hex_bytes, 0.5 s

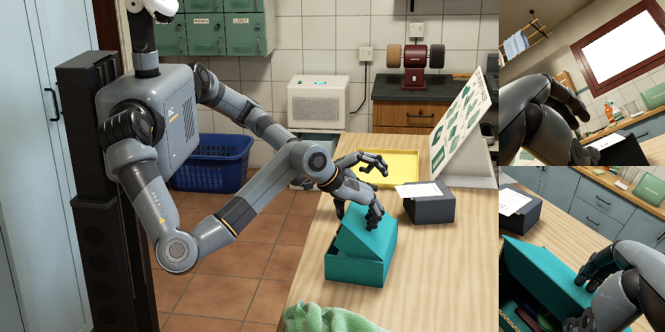R 216 721 1341, 4 97 24, 100 -2 -7, 42, tips 16 17 123, 26 74 124, 6 76 124, -15 72 121. L 312 739 1592, 82 50 -29, -53 85 -2, 33, tips 17 -22 124, 26 -72 125, 6 -72 124, -13 -40 67. Base. Camera 1688, -2 39 92, 100 5 0

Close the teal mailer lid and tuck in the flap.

8087C583F7457D87CEA937FD7CC8077FF8137FF800812800800800800800800800800800800A73800800800800800800800800800800800800800800800
